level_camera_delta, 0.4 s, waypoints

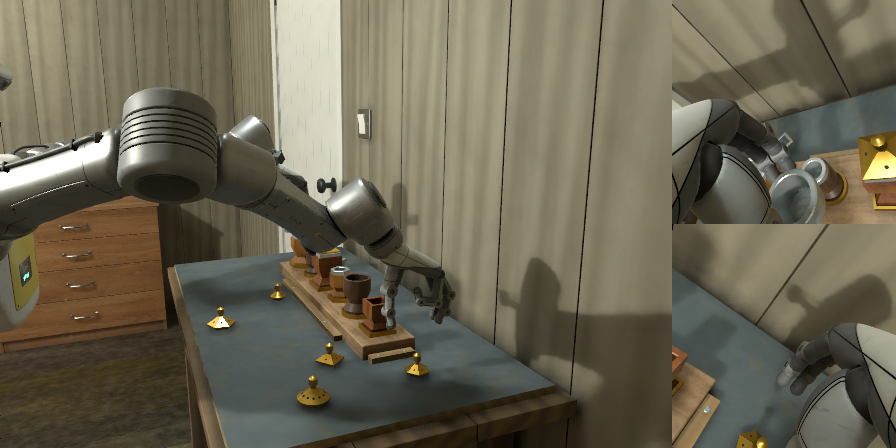R 129 359 889, 0 100 0, 95 0 32, 72, tips 11 7 134, 25 94 136, 7 94 135, -11 43 71. L -112 268 1321, 0 100 0, -65 0 -76, 47, tips 13 -16 134, 25 -79 135, 7 -78 136, -11 -46 60. Base. Camera 1295, 0 21 98, 100 1 0

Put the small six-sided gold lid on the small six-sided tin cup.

R508533483500498500501t500500500i500500500m500500500r500500500 L554485418500510500485t501490499i499504499m499507498r500501501 B500500500
